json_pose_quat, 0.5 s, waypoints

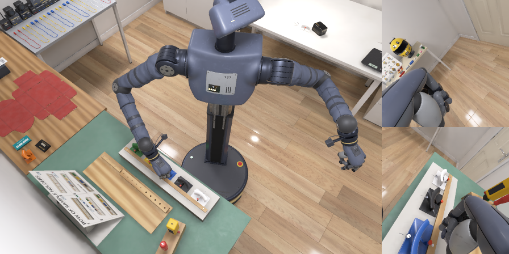R 354 -233 118, 0 0 -100, 59 81 0, 0, tips 21 44 80, 17 48 124, 6 44 74, -10 40 66, -22 39 60. L 301 565 344, 0 0 -100, -75 -67 0, 0, tips 21 -44 80, 18 -47 124, 6 -44 74, -10 -40 66, -22 -38 60. Base. Camera 897 37 1444, -53 -12 -84, -17 98 -3
{"right": {"position": [0.354, -0.233, 0.118], "rotation": [0.001, 0.309, 0.951, 0.001], "gripper": 0.000, "thumb": [0.021, 0.044, 0.080], "index": [0.017, 0.048, 0.124], "middle": [0.006, 0.044, 0.074], "ring": [-0.010, 0.040, 0.066], "little": [-0.022, 0.039, 0.060]}, "left": {"position": [0.301, 0.565, 0.344], "rotation": [0.001, -0.913, 0.409, -0.002], "gripper": 0.000, "thumb": [0.021, -0.044, 0.080], "index": [0.018, -0.047, 0.124], "middle": [0.006, -0.044, 0.074], "ring": [-0.010, -0.040, 0.066], "little": [-0.022, -0.038, 0.060]}, "base": [0.000, 0.000, 0.000]}

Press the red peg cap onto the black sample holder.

{"right": {"position": [0.395, -0.157, 0.104], "rotation": [0.003, 0.491, 0.871, 0.001], "thumb": [0.021, 0.045, 0.080], "index": [0.017, 0.048, 0.125], "little": [-0.023, 0.039, 0.060]}, "left": {"position": [0.302, 0.566, 0.343], "rotation": [0.001, -0.912, 0.410, -0.002], "thumb": [0.022, -0.044, 0.080], "index": [0.017, -0.049, 0.125], "middle": [0.006, -0.043, 0.074], "ring": [-0.010, -0.040, 0.067], "little": [-0.023, -0.039, 0.060]}, "base": [0.000, 0.000, -0.001]}
